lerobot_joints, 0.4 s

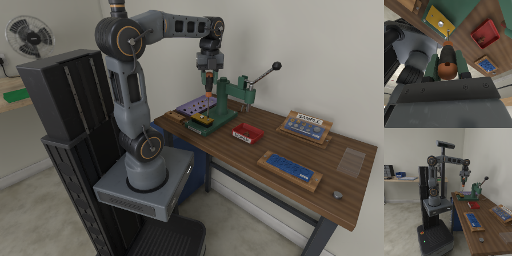R joints -62 -8 104 0 84 -53, 212 293 1075, 0 0 -100, 90 43 0, 33. Torso joints 385. Base. Camera 400 -472 1345, -27 80 -53, 95 32 -1
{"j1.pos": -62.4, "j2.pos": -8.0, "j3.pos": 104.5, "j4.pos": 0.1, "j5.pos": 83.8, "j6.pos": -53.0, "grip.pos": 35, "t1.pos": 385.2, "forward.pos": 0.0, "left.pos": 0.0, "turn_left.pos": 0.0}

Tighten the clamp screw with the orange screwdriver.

{"j1.pos": -62.4, "j2.pos": -8.8, "j3.pos": 105.1, "j4.pos": 0.1, "j5.pos": 83.5, "j6.pos": -104.8, "grip.pos": 0, "t1.pos": 385.2, "forward.pos": 0.0, "left.pos": 0.0, "turn_left.pos": 0.0}
